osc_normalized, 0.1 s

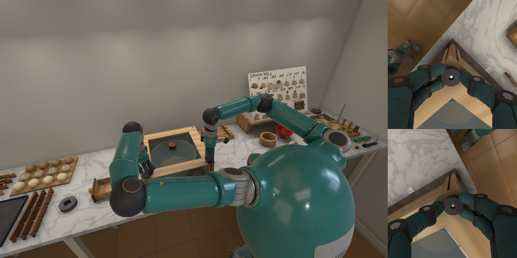R 296 179 1067, -1 -1 -100, -84 55 0, 19, tips 0 -19 145, 12 17 146, -12 17 147. L 331 499 1068, -1 0 -100, 83 56 0, 18, tips 0 18 145, 12 -17 147, -12 -17 147. Base. Camera -294 490 1687, 77 -30 -56, -38 -92 -4

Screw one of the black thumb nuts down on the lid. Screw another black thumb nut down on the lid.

[0.001, -0.001, 0.005, 0.000, -0.001, -0.332, 0.94, 0.000, 0.000, 0.000, 0.000, 0.000, 0.000, 0.000, 0.000, 0.000, 0.000, -0.006, 0.000, 0.003, -0.014, -0.331, 0.95, 0.000, 0.000, 0.000, 0.000, 0.000, 0.000, 0.000, 0.000, 0.000, 0.000, 0.000, 0.000]
